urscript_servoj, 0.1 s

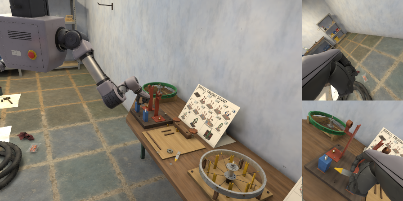R joints -20 39 107 6 -62 69, 387 -505 138, 5 8 -100, 68 -73 -2, 3, tips 15 32 109, 22 57 110, 5 45 63, -12 43 56, -28 41 51. L joints -5 39 126 17 -86 42, 439 419 282, 0 0 -100, -93 -37 0, 0, tips 21 -44 81, 20 -47 125, 5 -44 74, -11 -40 66, -27 -38 60. Torso joints 598. Base. Camera -1060 -834 871, 89 16 -42, 21 -98 6
servoj([-0.3427, 0.6823, 1.8652, 0.1041, -1.0898, 1.2020]) # right
rq_move(246) # right
set_thumb([0.015, 0.032, 0.109]) # right
set_index([0.022, 0.057, 0.110]) # right
set_middle([0.005, 0.045, 0.063]) # right
set_ring([-0.012, 0.043, 0.056]) # right
set_little([-0.028, 0.041, 0.051]) # right
servoj([-0.0863, 0.6816, 2.2074, 0.3026, -1.4925, 0.7261]) # left
rq_move(255) # left
set_thumb([0.021, -0.044, 0.081]) # left
set_index([0.020, -0.047, 0.125]) # left
set_middle([0.005, -0.044, 0.074]) # left
set_ring([-0.011, -0.040, 0.066]) # left
set_little([-0.027, -0.038, 0.060]) # left
set_torso([0.598])
set_base([0.000, 0.000, 0.0000])

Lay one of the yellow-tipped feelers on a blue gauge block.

servoj([-0.4265, 0.7610, 1.8706, 0.0725, -1.1398, 1.4955]) # right
rq_move(255) # right
set_thumb([0.019, 0.045, 0.103]) # right
set_index([0.021, 0.045, 0.103]) # right
set_middle([0.005, 0.045, 0.064]) # right
servoj([-0.0859, 0.6804, 2.2077, 0.3010, -1.4938, 0.7250]) # left
set_index([0.020, -0.048, 0.125]) # left
set_middle([0.005, -0.043, 0.075]) # left
set_little([-0.027, -0.037, 0.060]) # left
set_base([0.000, 0.000, 0.0001])
